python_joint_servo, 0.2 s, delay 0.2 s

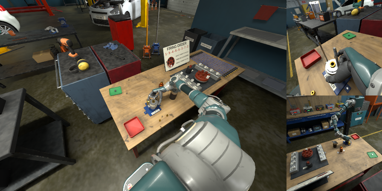R joints 5 59 -8 65 120 -80 -41, 413 -390 945, -31 64 -70, 90 44 0, 51, tips 15 2 124, 15 91 125, 6 44 75, -10 40 66, -21 39 60. Torso joints 835. Base. Head -38 50. Camera 113 -54 1552, 50 -39 -77, -62 -79 0
arm.servo_j([0.085, 1.033, -0.142, 1.139, 2.090, -1.390, -0.719])
arm.gripper.move(0.051)
arm.move_thumb(0.015, 0.002, 0.124)
arm.move_index(0.015, 0.091, 0.125)
arm.move_middle(0.006, 0.044, 0.075)
arm.move_ring(-0.010, 0.040, 0.066)
arm.move_little(-0.021, 0.039, 0.060)
torso.move(0.835)
base.move(0.000, 0.000, 0.000)
head.move(-0.664, 0.874)

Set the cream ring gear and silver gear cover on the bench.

arm.servo_j([0.095, 1.023, -0.147, 1.121, 2.082, -1.394, -0.731])
arm.move_thumb(0.015, 0.001, 0.124)
arm.move_index(0.015, 0.092, 0.125)
arm.move_ring(-0.010, 0.041, 0.066)
arm.move_little(-0.020, 0.039, 0.060)
head.move(-0.661, 0.873)
